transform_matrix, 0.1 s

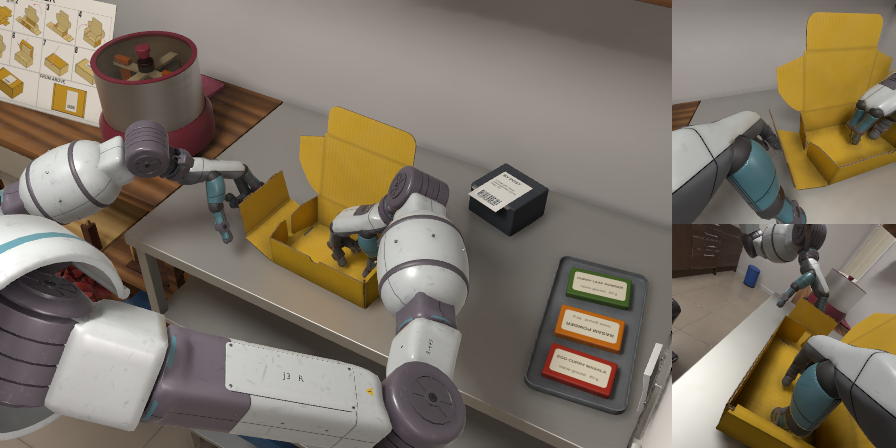R 706 -148 23, 0 1 -100, -5 100 1, 23, tips 21 28 153, 22 88 155, 9 55 93. L 649 88 59, -1 -49 -87, -100 -4 3, 69, tips 22 2 153, 20 -120 154, 8 -54 93. Base. Camera -144 -809 1085, 58 48 -66, 63 -78 -2
right matrix: -0.999 -0.046 -0.001 0.706 -0.046 0.999 0.014 -0.148 0.000 0.014 -1.000 0.023; gripper: 0.023; thumb: 0.021 0.028 0.153; index: 0.022 0.088 0.155; middle: 0.009 0.055 0.093
left matrix: 0.053 -0.999 -0.010 0.649 -0.871 -0.041 -0.489 0.088 0.488 0.034 -0.872 0.059; gripper: 0.069; thumb: 0.022 0.002 0.153; index: 0.020 -0.120 0.154; middle: 0.008 -0.054 0.093
base: 0.000 0.000 0.000

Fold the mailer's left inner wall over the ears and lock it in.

right matrix: -0.999 -0.047 -0.007 0.705 -0.048 0.998 0.030 -0.148 0.006 0.030 -1.000 0.003; gripper: 0.032; thumb: 0.021 0.023 0.155; index: 0.020 0.096 0.156
left matrix: 0.045 -0.999 0.004 0.651 -0.881 -0.042 -0.470 0.078 0.470 0.018 -0.882 0.069; gripper: 0.068; index: 0.022 -0.116 0.155; middle: 0.008 -0.055 0.093
